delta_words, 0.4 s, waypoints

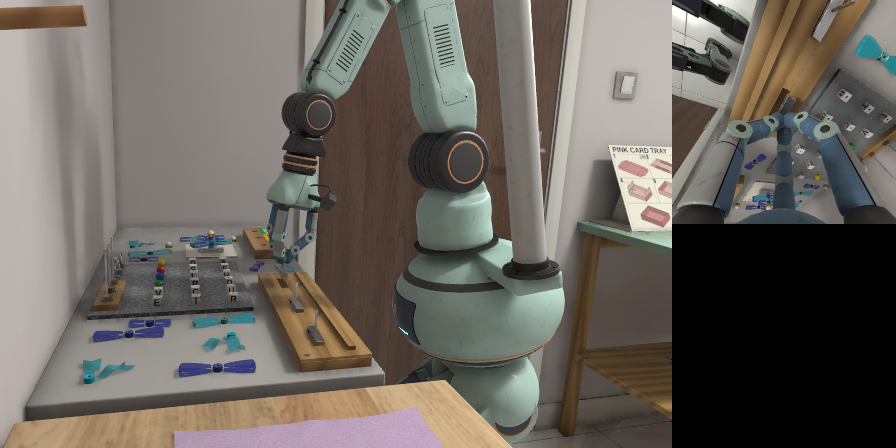R -83 244 942, -14 99 -5, -96 -15 -23, 0, tips 0 -7 146, 6 4 147, -8 5 146. Base. Camera 314, 1 19 98, 100 -4 0

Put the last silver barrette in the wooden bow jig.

R right 1 down 5 away 1 tipnear 1 tipright 1t500502499i496499498m505498498 B500500500
